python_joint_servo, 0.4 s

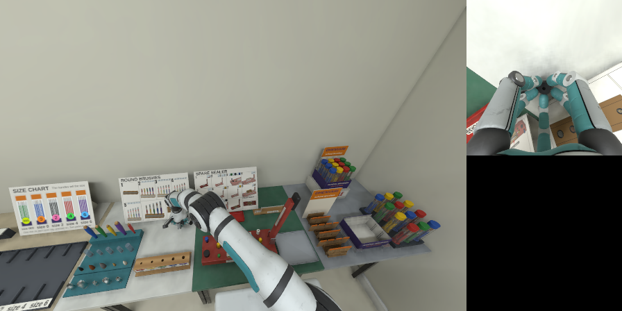R joints -39 75 56 -2 46 40, 605 439 27, 6 2 -100, 100 0 6, 24, tips 0 -20 146, 20 -7 146, 12 16 146, -12 15 145, -19 -6 146. Torso joints 755. Base. Camera 30 181 956, 80 -9 -60, -11 -99 0
arm.servo_j([-0.687, 1.309, 0.974, -0.035, 0.800, 0.705])
arm.gripper.move(0.024)
arm.move_thumb(0.000, -0.020, 0.146)
arm.move_index(0.020, -0.007, 0.146)
arm.move_middle(0.012, 0.016, 0.146)
arm.move_ring(-0.012, 0.015, 0.145)
arm.move_little(-0.019, -0.006, 0.146)
torso.move(0.755)
base.move(0.000, 0.000, 0.000)

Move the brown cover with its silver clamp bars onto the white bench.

arm.servo_j([-0.676, 1.127, 1.099, -0.018, 0.883, 0.682])
arm.gripper.move(0.026)
arm.move_thumb(0.000, -0.021, 0.146)
arm.move_middle(0.012, 0.017, 0.147)
arm.move_ring(-0.012, 0.016, 0.146)
arm.move_little(-0.020, -0.006, 0.146)
